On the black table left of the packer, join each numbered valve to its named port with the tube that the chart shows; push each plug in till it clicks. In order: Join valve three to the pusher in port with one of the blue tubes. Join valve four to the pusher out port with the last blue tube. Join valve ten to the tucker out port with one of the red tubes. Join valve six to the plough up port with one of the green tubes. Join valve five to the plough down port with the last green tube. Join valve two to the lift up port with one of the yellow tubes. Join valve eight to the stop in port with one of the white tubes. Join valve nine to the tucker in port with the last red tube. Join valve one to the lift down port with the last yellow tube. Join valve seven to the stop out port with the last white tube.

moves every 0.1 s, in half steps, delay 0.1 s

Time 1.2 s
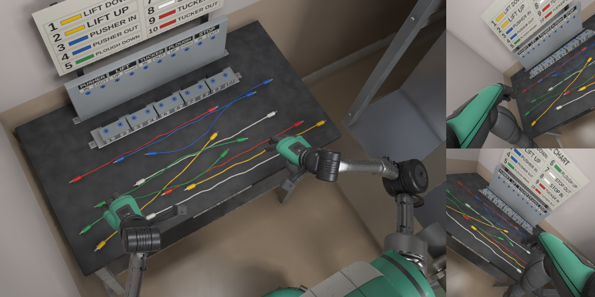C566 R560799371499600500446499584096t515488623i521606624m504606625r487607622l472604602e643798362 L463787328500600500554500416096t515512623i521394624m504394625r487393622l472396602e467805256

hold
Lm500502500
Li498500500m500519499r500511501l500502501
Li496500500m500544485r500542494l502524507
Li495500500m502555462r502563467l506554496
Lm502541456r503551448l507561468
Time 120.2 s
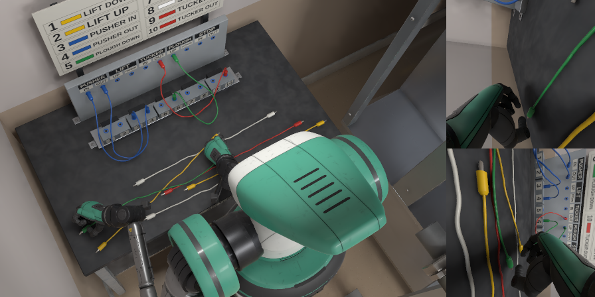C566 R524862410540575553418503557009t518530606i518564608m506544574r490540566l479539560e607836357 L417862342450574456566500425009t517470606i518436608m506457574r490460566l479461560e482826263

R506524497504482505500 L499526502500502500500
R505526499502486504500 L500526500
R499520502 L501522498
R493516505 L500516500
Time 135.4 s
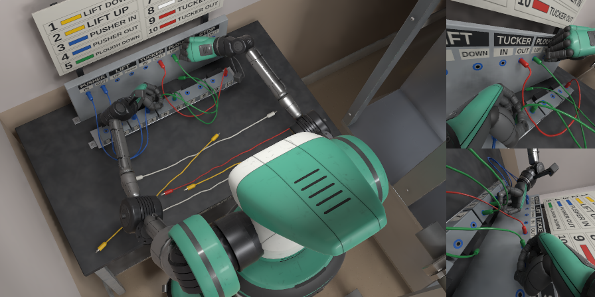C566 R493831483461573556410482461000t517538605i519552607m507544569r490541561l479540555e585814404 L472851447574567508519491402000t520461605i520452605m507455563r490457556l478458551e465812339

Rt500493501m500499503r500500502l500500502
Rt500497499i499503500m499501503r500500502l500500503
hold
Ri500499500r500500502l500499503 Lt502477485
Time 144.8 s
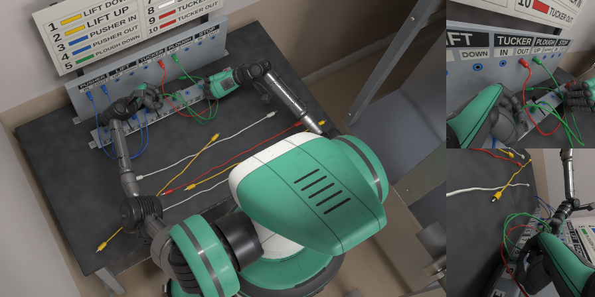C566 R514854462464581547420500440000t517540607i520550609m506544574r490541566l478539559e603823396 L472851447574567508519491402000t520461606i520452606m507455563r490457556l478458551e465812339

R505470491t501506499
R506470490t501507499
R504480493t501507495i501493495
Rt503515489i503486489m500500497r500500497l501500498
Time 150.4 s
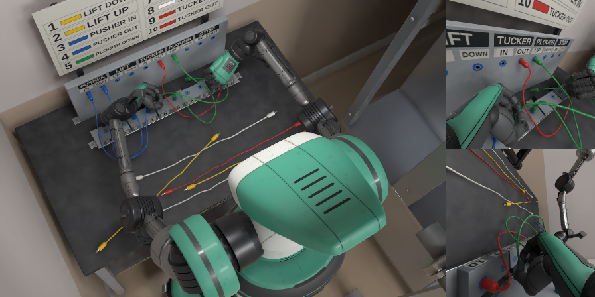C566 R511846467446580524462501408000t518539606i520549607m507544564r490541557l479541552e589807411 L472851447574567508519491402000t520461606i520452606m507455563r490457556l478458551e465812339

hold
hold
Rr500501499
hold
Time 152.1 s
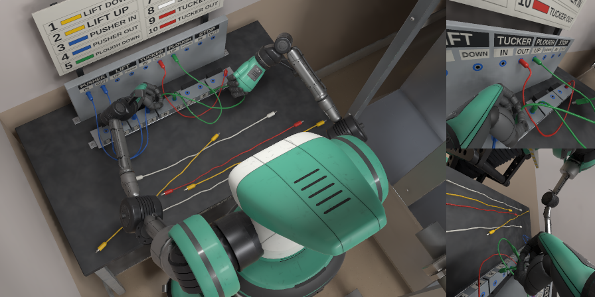C566 R530823445448580529452501412000t518540606i520549607m507545563r490543556l478542551e615817400 L472851447574567508519491402000t520461606i520452606m507455563r490457556l478458551e465812339

R519504483498538499500t503521485i505481484
R517506487498538499500t502517489i503485488m500500499r500501499l500501499
R517506487500536500500t502513493i503488492m500501498r500501498
R518506489500536500500t501511494i502490493m500500499r500501499
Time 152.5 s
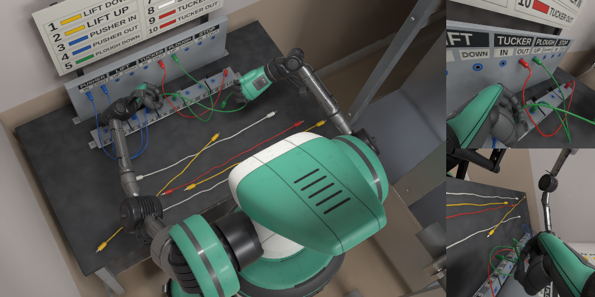C566 R534824442457581540432500426000t518540606i520549607m507545562r490543555l478542550e622820393 L472851447574567508519491402000t520461606i520452606m507455563r490457556l478458551e465812339

R518508492500538500500t502514492i503488491
R517512494500538500500t502516490i503486489m500500501r500500501l500499501
R517512494500538500500t502514492i503488491e514516452
R519512499500538500500t502516490i503486489
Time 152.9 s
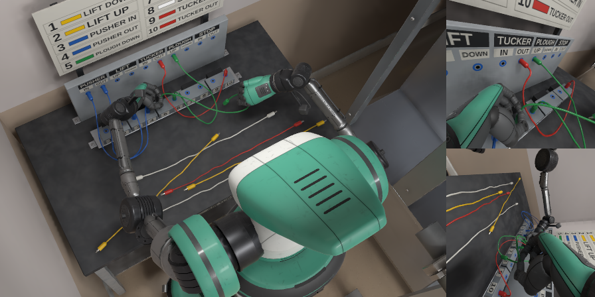C566 R539826440469581550414500448000t518540606i520549607m507545562r490543555l478542550e628822384 L472851447574567508519491402000t520461606i520452606m507455563r490457556l478458551e465812339

R519512504500538500500t502514492i503488491
R518514506500538500500t502513493i503488492
R517516507500538500500t502514492i503488491
R516514509500538500500t502513493i503489492
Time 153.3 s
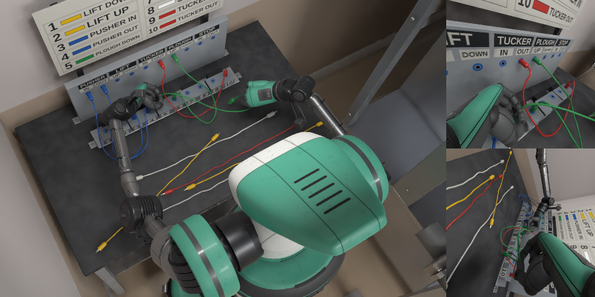C566 R544829441486581557402499478000t518540606i520549607m507546562r490543556l478542551e630826373 L472851447574567508519491402000t520461606i520452606m507455563r490457556l478458551e465812339

R513514510500536500500t501511494i502490493l501500500e484518468
R512516512500536500500
R511514513501538498500t502514492i503488491
R511514513501538498500t501512494i502490493
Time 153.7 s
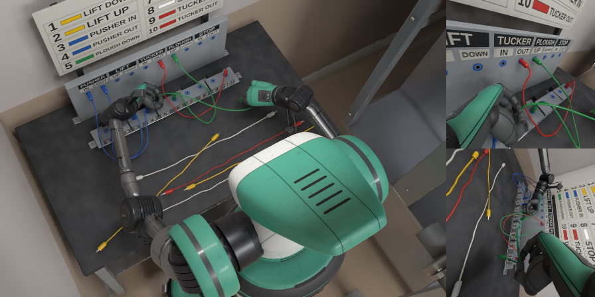C566 R547832443500581558400498502000t518540606i520549607m507546562r490543556l478542551e627829368 L472851447574567508519491402000t520461606i520452606m507455563r490457556l478458551e465812339

R510516515500538500500t502514492i503488491
R510516515500538500500t502516490i503486489
R507516516501538498500t503518488i504484487
R505516515501538498500t503520486i504482485
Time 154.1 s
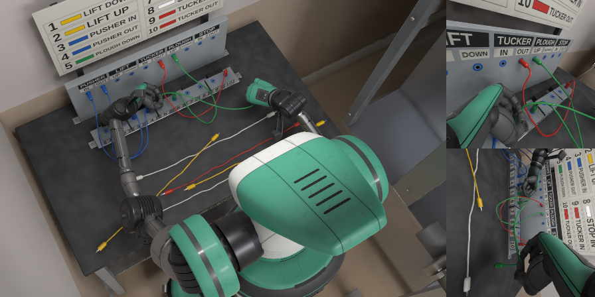C566 R550835446516581556405498531000t518540606i520549607m507546562r490543556l478542551e621832364 L472851447574567508519491402000t520461606i520452606m507455563r490457556l478458551e465812339

R505516515500538500500t504522484i505480483
R505516515500538500500t504523483i505480482
R504518516501538498500
R503518515501538498500e471504511
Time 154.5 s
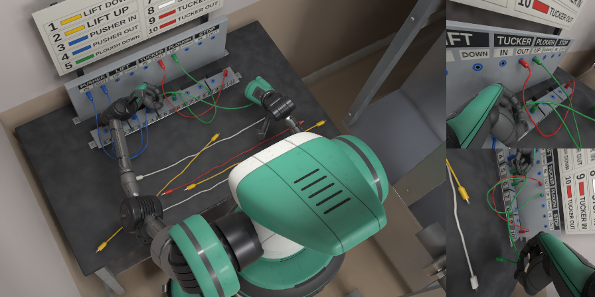C566 R552840450533582547420498559000t518540606i520549607m507546562r490543556l478542551e610835361 L472851447574567508519491402000t520461606i520452606m507455563r490457556l478458551e465812339

R502520517500536500500e481500521
R500532523500532500500e486498524
R497546529500526500500t503519487i504483486e488498525
R489564531501516498500t502515491i503486490m500500499r500501498l500501499e493498517
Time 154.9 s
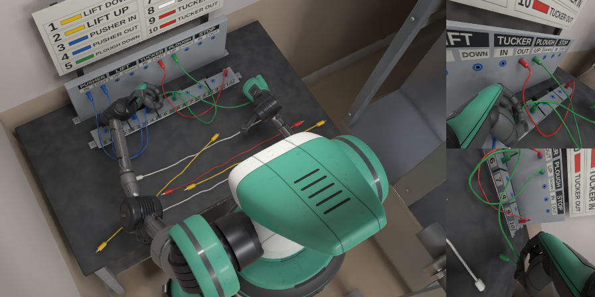C566 R553845453542582538435498576000t518540606i520549607m507546562r490543556l478542551e608835364 L472851447574567508519491402000t520461606i520452606m507455563r490457556l478458551e465812339

R480578526t501512493i502489492r500501499
R473580510500500500500t502515491i503487490r500500499
R471572495t502517489i503485488m500500501r500499501l500499500
R470554485t503519487i504483486e499500497
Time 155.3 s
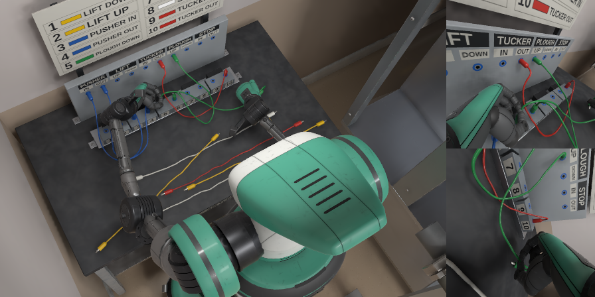C566 R549861457545582536439499579000t518540606i520549607m507546561r490544555l478543550e605835366 L472851447574567508519491402000t520461606i520452606m507455563r490457556l478458551e465812339

R473534482t503518488i504484487e508498509
R485516489t502514492i503487491m500500499r499501499e508498509
Rt501511494i502490493
Rm499500500
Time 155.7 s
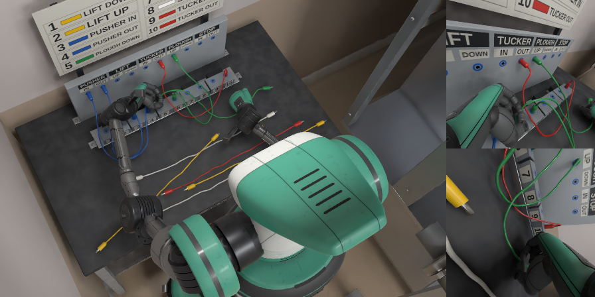C566 R544867454545582536438499579000t518540606i520549607m507546562r490543555l478542550e605835367 L472851447574567508519491402000t520461606i520452606m507455563r490457556l478458551e465812339

Rr500500501
Rl501500501
hold
hold
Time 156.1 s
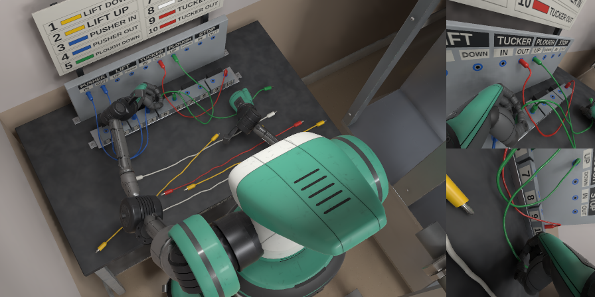C566 R544867454544582536438499579000t518540606i520549607m506546562r490544556l478542550e606835367 L472851447574567508519491402000t520461606i520452606m507455563r490457556l478458551e465812339

R499500502
hold
hold
hold
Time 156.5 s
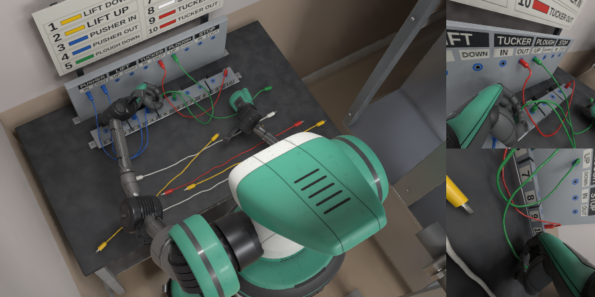C566 R544867454544582536438499579000t518540606i520549607m506546562r490544556l478542551e606835367 L472851447574567508519491402000t520461606i520452606m507455563r490457556l478458551e465812339

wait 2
Ri502490493
Rt501506496i501495496m500500502r500499501l500499501
Rt500497499i499507500m500499507r500497505l501499503
Rt500491502i498514501m500498509r500498506l501498507
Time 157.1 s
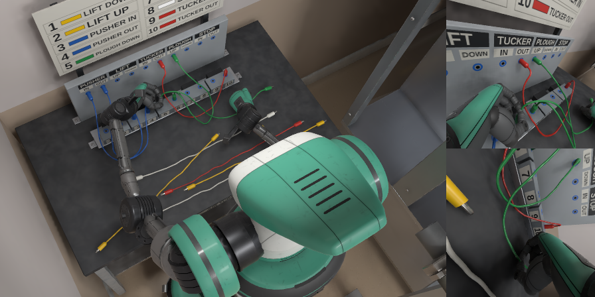C566 R544867454544582536438499579000t518540606i520549607m506546562r490543556l478542551e606835367 L472851447574567508519491402000t520461606i520452606m507455563r490457556l478458551e465812339

Rt500489501i498515501m500499505r500499504l501499505
Ri498511501m500500502r500500502
Rt500497499i499504500m500500502r500500502l500500502
hold
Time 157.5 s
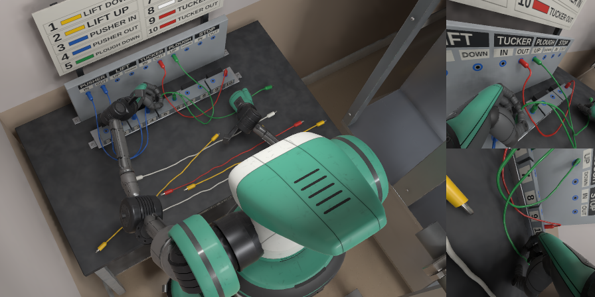C566 R544867454544582536438499579009t517530606i518564608m506544570r490541562l479540557e606835367 L472851447574567508519491402000t520461606i520452606m507455563r490457556l478458551e465812339

R499498502i500499500m500500502r500500502l500500502
R499488502m500500502r500500502
R502476504m500500502
R514460515502504497500m500500502r500499501l501499501
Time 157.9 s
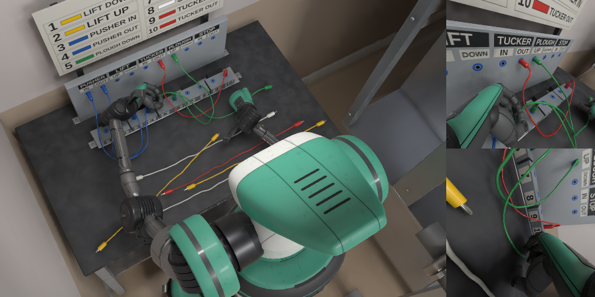C566 R544866454544582536438499579010t518529606i517565608m506544572r490541565l478540559e605835367 L472851447574567508519491402000t520461606i520452606m507455563r490457556l478458551e465812339

R528452528503510495500r500499501
R544464544505518491500
R554484555507524488500
R557500557507522488500
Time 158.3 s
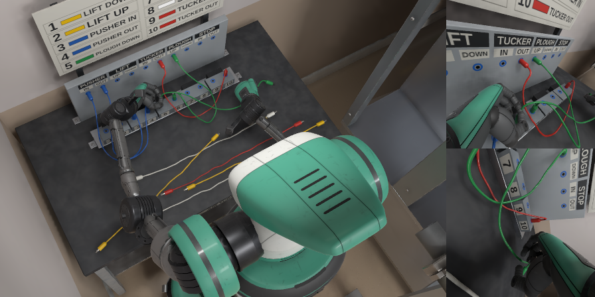C566 R552857461552579534446499584010t518529606i517565608m506543574r490540566l479539560e604834372 L472851447574567508519491402000t520461606i520452606m507455563r490457556l478458551e465812339

R553510552505514491500
R543518541503508495500
R531524530
R516516516
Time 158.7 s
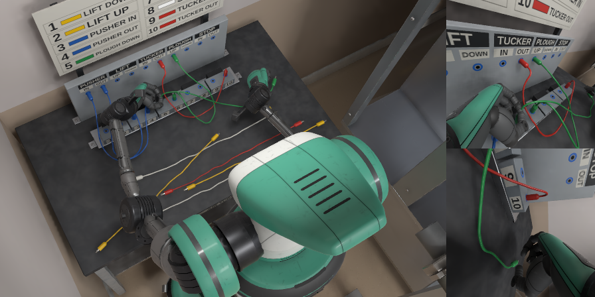C566 R562859470559575531454499589010t518529606i517565608m506543574r490540566l479539560e605833375 L472851447574567508519491402000t520461606i520452606m507455563r490457556l478458551e465812339

hold
hold
hold
hold
hold
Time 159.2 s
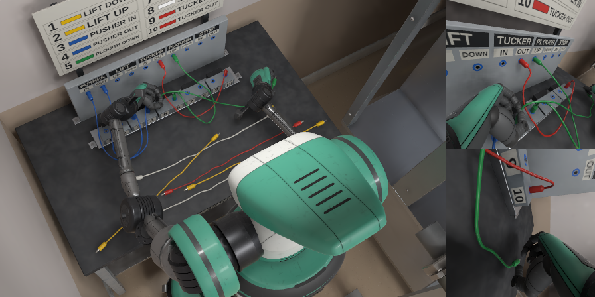C566 R564861472559575531455499589010t518529606i517565608m506543574r490540566l479539560e606833375 L472851447574567508519491402000t520461606i520452606m507455563r490457556l478458551e465812339

R506502506491490499500
R510502511479480500500
R511500513474476501500
R507500511473474503500
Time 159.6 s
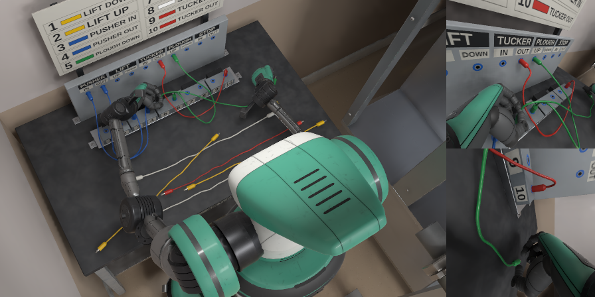C566 R566861474556578529444509583010t518529606i517565608m506543574r490540566l479539560e609831378 L472851447574567508519491402000t520461606i520452606m507455563r490457556l478458551e465812339

R507498508476470505500
R508500507481468505500
R509500508489466507500
R508500509497466510500
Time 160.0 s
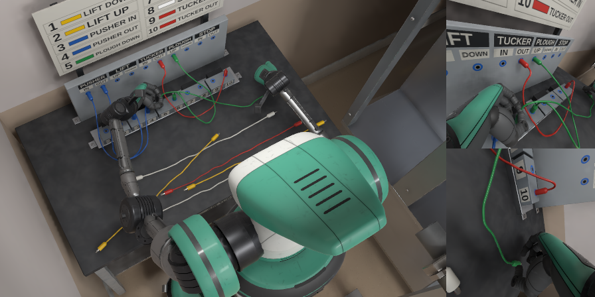C566 R567861475548583529428517568010t518529606i517565608m506543574r490540566l479539560e613829381 L472851447574567508519491402000t520461606i520452606m507455563r490457556l478458551e465812339

R508500509507466511500
R509500508516468509500
R508500507521470508500
R508502507525472505500
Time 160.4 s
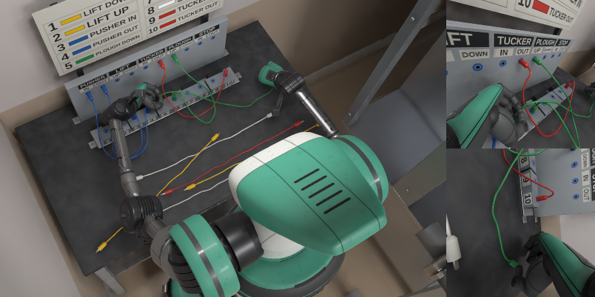C566 R568861477533582546413508549010t518529606i517565608m506543574r490540566l479539560e623827380 L472851447574567508519491402000t520461606i520452606m507455563r490457556l478458551e465812339

R509502508525476505500
R509502508521480503500
R506500506513488501500
hold
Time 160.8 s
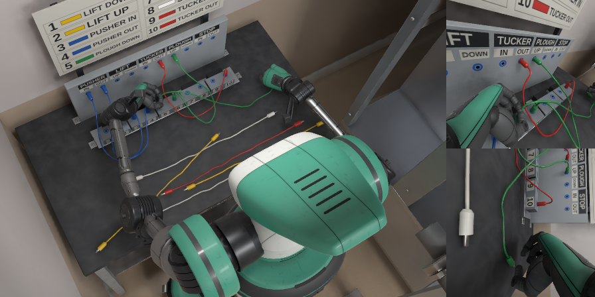C566 R570860479522574564406499534010t518529606i517565608m506543574r490540566l479539560e633823375 L472851447574567508519491402000t520461606i520452606m507455563r490457556l478458551e465812339

hold
hold
R501516503499498502500
R500530504499496502500
R501532503500496500500
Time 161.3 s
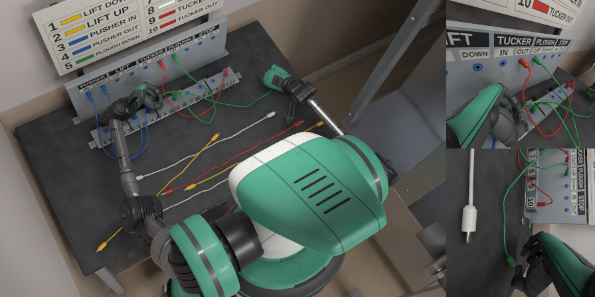C566 R570861479521574564406498533010t518529606i517565608m506543574r490540566l479539560e633823375 L472851447574567508519491402000t520461606i520452606m507455563r490457556l478458551e465812339

R500524500
R498518499
R499512502
hold
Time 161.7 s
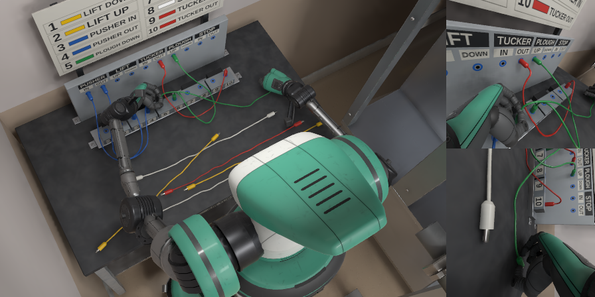C566 R570867480520573565405498531010t517529606i518564607m506543574r490540566l479539560e633823375 L472851447574567508519491402000t520461606i520452606m507455563r490457556l478458551e465812339

Rt500500501
R500504500t500502501i500498501
Rt500504501i500496501
Rt501504500i501495500
Rt501504500i501495500
Ri501495500
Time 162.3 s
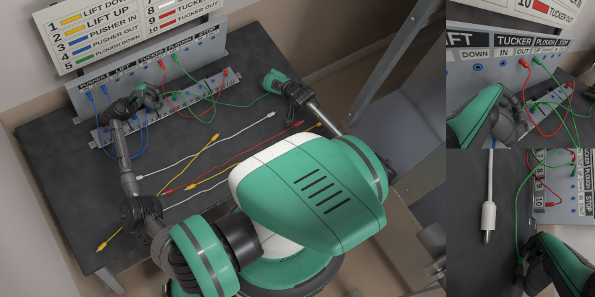C566 R570867480520573565405498531005t517533607i518562608m506543574r490540566l479539560e633823375 L472851447574567508519491402000t520461606i520452606m507455563r490457556l478458551e465812339

Ri500495500
Rt500501498i500496498
Rt501510494i502489493m500500498r500500498l500500498
Rt502519488i504482487m500500497r500500497
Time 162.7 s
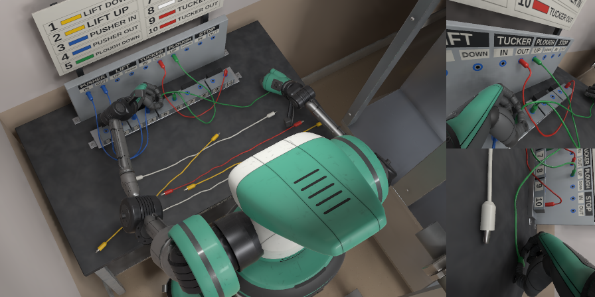C566 R570867480520573565405498531002t517534606i518559608m506543574r490540566l479539560e633823375 L472851447574567508519491402000t520461606i520452606m507455563r490457556l478458551e465812339

Rt503521487i505480486m500500497l501500497
Rt503523486i505478485m500500497r500500497
R499498502m500500497r500500497l501501497
R497490501m500500497
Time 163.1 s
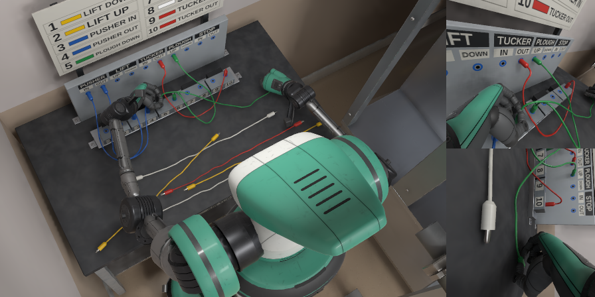C566 R570867480520573565405498531001t518535606i518558608m506544570r490540562l479539557e633823375 L472851447574567508519491402000t520461606i520452606m507455563r490457556l478458551e465812339

R496480500t503521486i505479485m500500497r500500497l500500498
R496472500t502517489i504483488m500500497l500500498
R496472500t502513493i503487492m500500497r500501497l500500498
R493474500t501510494i502489493m500500497r500501497l500501498
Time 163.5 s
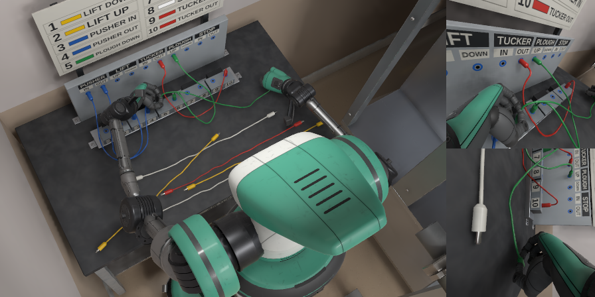C566 R569862479520573565405498531001t518535606i518558608m506544566r490540559l479539554e634823376 L472851447574567508519491402000t520461605i520452606m507455563r490457556l478458551e465812339

R495484501m500500497l500501498
Rm500501498r500501498
hold
Rr500502499l500501499
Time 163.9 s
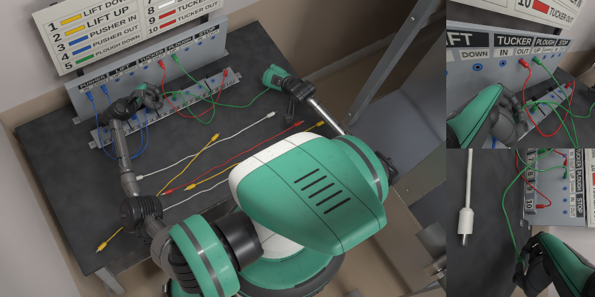C566 R568860479520574565405498531002t518534606i518558608m506544563r490541556l479540551e634822376 L472851447574567508519491402000t520461605i520452606m507455563r490457556l478458551e465812339

R500496500
R499472502
R496444502
R489422503
R481410501
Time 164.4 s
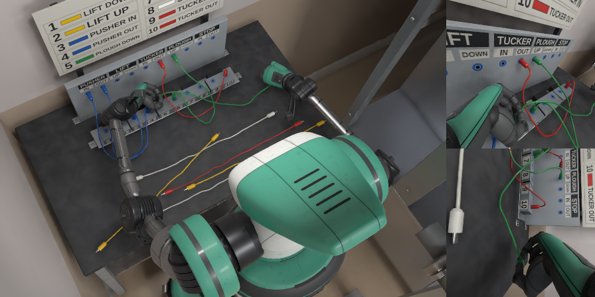C566 R568854479520573565405498531002t518534606i518558608m506545563r490543556l478541551e635821377 L472851447574567508519491402000t520461605i520452606m507455563r490457556l478458551e465812339

R469408498
R455414494
R442426489496490500500
R430436485490480501500e467490548
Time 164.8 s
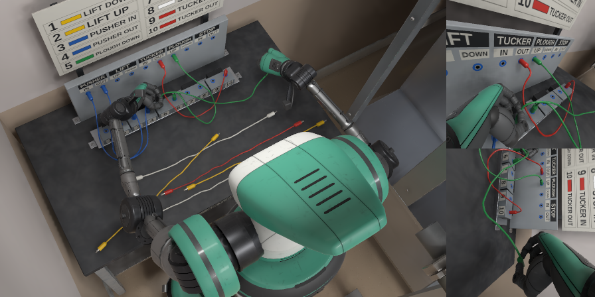C566 R562834478520573565405498531002t518534606i518558608m506545563r490543556l478541551e633819384 L472851447574567508519491402000t520461605i520452606m507455563r490457556l478458551e465812339

R425448482487474502500t500512494i502488493
R423458478489470503500t501514492i503486491
R420466474491466504500t501517490i503484489
R418470473490466506500t502519489i504482488
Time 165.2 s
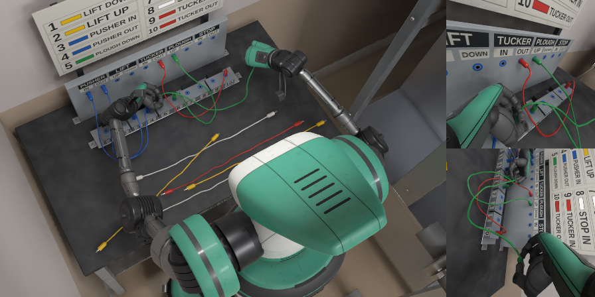C566 R546823474508578562401499513002t518534606i518558608m506545563r490543556l478541551e626816395 L472851447574567508519491402000t520461605i520452606m507455563r490457556l478458551e465812339

R417474472491466508500t502521487i504480485
R414478473494466510500t503522485i504478483
R412486476498466511500
R412496481502466513500
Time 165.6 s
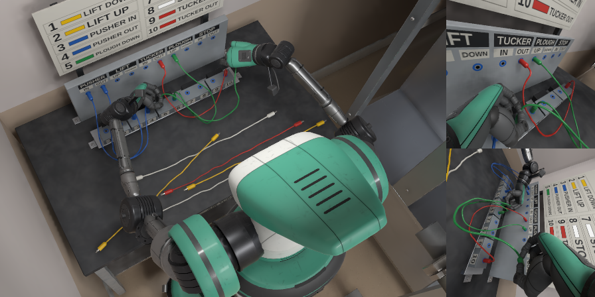C566 R525816466486581557401494485002t517535606i519558608m506545563r490543556l478541551e614815403 L472851447574567508519491402000t520461605i520452606m507455563r490457556l478458551e465812339

R416512493504468514500e449510505
R422526508505468515500
R433540523507468516500
R446548538510472515500
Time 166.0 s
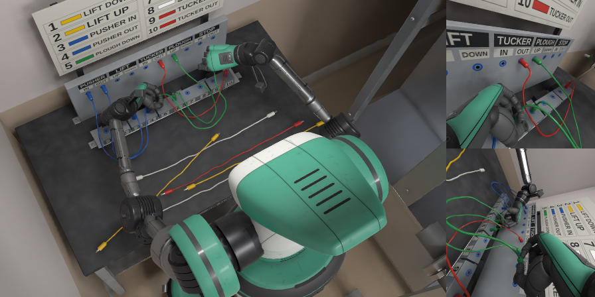C566 R508819465468578554408487464001t517535606i519558608m506545563r490543556l478541551e606816404 L472851447574567508519491402000t520461605i520452606m507455563r490457556l478458551e465812339

R457550549507478511500
R465546552505486507500
R471536546
R479528536
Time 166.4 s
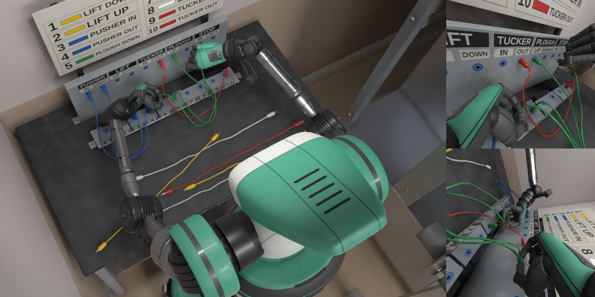C566 R497828474453572551416482448001t517535606i519558609m506545563r490543556l478541551e595814406 L472851447574567508519491402000t520461605i520452606m507455563r490457556l478458551e465812339

R490514522
hold
Rt504520487i505479484l500501500
Rt503516490i504482487m500501499r499501499l500501499
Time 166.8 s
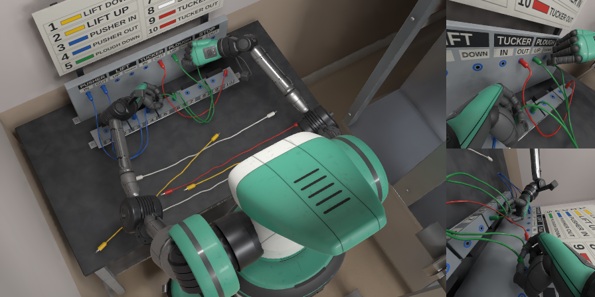C566 R494831479452571551417482448001t517535606i519558609m506545563r490543556l478541551e590812408 L472851447574567508519491402000t520461605i520452606m507455563r490457556l478458551e465812339

Rt502512494i503486491m500501498
Rt501510495i502489493m500501499
hold
Rm500500501l500500501
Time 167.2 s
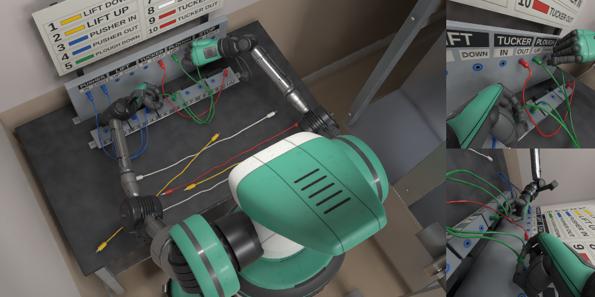C566 R495831479453571552416482448002t518535607i518558608m506546561r490544555l478542550e591812408 L472851447574567508519491402000t520461605i520452606m507455563r490457556l478458551e465812339

R500496504500504500500
R499494506498508499500
hold
R497500505
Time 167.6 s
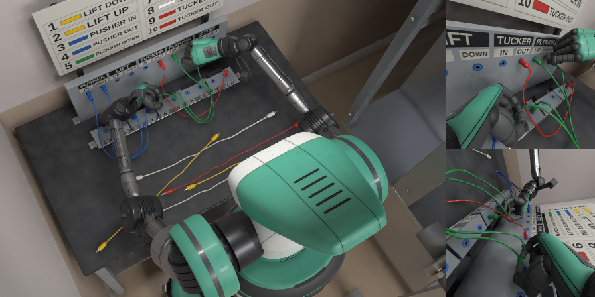C566 R495830480455572553415482451002t518534606i518558608m506546562r490544555l477542551e591812408 L472851447574567508519491402000t520461605i520452606m507455563r490457556l478458551e465812339

R496500507
R495500509
R496500507
R496500507
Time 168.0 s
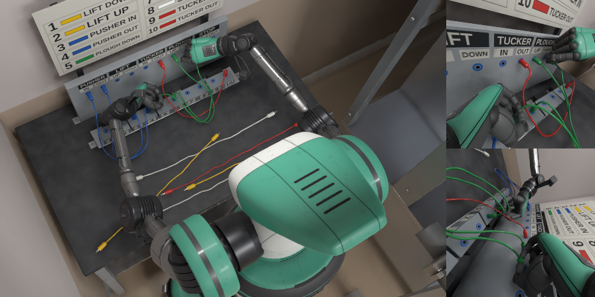C566 R494830481455572552415482451002t518534606i518558608m506546562r490544555l477542551e590811408 L472851447574567508519491402000t520461605i520452606m507455563r490457556l478458551e465812339

R498500508t501511494i502488492r500500501
R498500508t501514493i503486491
R498502508t502516491i504484489
Rt502519489i504482487
